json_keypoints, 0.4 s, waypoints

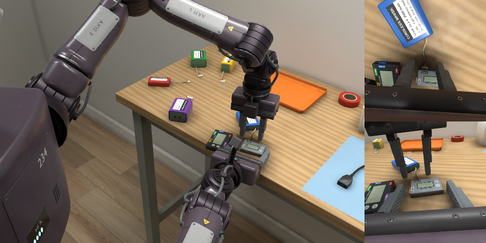R 504 363 15, 40 89 -21, 91 -41 0, 76. L 509 417 28, 0 0 -100, 94 -34 0, 38. Camera 424 -413 668, -10 80 -59, 99 11 -2
{"right": {"points": [456.0, 255.8, 40.2, 460.6, 382.6, 15.6, 548.0, 343.0, 15.3]}, "left": {"points": [509.2, 417.4, 148.2, 536.7, 407.1, 28.2, 481.9, 427.1, 28.1]}}

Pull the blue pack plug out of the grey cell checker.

{"right": {"points": [456.4, 255.9, 40.0, 474.3, 376.6, 15.3, 535.3, 348.9, 15.1]}, "left": {"points": [509.3, 417.0, 147.4, 526.8, 410.3, 27.5, 492.1, 423.0, 27.4]}}
